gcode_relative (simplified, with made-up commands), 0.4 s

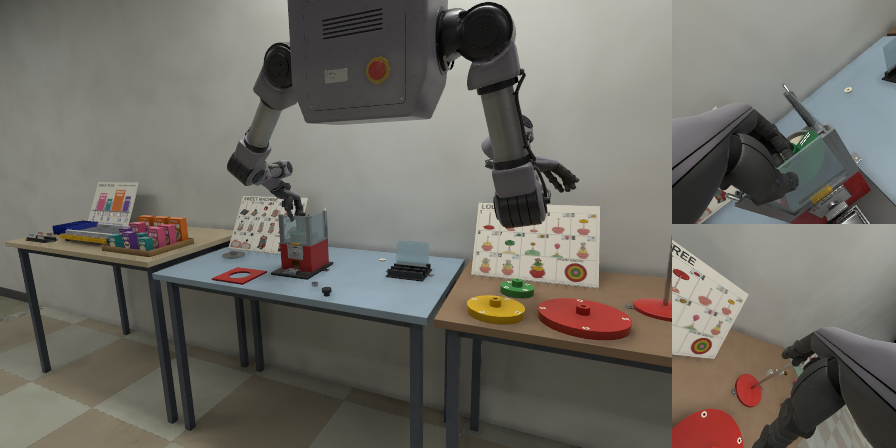R 480 -354 354, 5 -39 -92, 70 -64 30, 96, tips 15 -12 123, 26 105 124, 5 106 125, -16 106 122, -40 102 103. L 529 561 238, 9 -3 -100, -99 9 -9, 14, tips 15 -32 124, 22 -61 125, 5 -61 125, -12 -41 59, -27 -39 54. Base. Camera -823 -334 524, 87 45 -20, 46 -89 -4

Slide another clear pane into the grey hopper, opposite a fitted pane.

T2 G91 G1 X6.7 Y-10.5 Z29.1 A0.0 B0.0 C0.0 S13.4
T2 M100 (thumb) -0.1 -1.4 1.0
T2 M100 (ring) 0.3 0.0 3.4
T2 M100 (little) 0.5 1.7 5.1
